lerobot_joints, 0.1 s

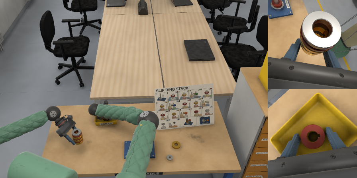R joints 87 21 -113 72 -122 65 96, 1016 -131 22, 47 -28 -84, -50 -86 0, 67. L joints 74 42 -77 109 116 -72 119, 660 16 214, -37 -59 -72, -85 53 0, 56. Torso joints 694. Base. Camera -398 -306 1490, 76 -2 -65, -5 -100 -3
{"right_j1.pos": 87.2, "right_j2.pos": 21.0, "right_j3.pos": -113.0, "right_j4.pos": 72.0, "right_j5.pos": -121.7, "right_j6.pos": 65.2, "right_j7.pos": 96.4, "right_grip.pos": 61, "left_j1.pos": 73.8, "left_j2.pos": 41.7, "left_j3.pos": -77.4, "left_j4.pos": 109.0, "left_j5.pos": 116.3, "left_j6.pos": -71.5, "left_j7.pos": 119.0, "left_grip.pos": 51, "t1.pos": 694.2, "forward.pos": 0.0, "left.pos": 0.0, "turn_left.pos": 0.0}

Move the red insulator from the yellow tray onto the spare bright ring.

{"right_j1.pos": 87.5, "right_j2.pos": 21.2, "right_j3.pos": -112.8, "right_j4.pos": 72.3, "right_j5.pos": -121.6, "right_j6.pos": 65.5, "right_j7.pos": 96.2, "right_grip.pos": 61, "left_j1.pos": 73.8, "left_j2.pos": 41.8, "left_j3.pos": -77.2, "left_j4.pos": 108.9, "left_j5.pos": 116.7, "left_j6.pos": -71.6, "left_j7.pos": 118.9, "left_grip.pos": 38, "t1.pos": 694.5, "forward.pos": 0.0, "left.pos": 0.0, "turn_left.pos": 0.0}
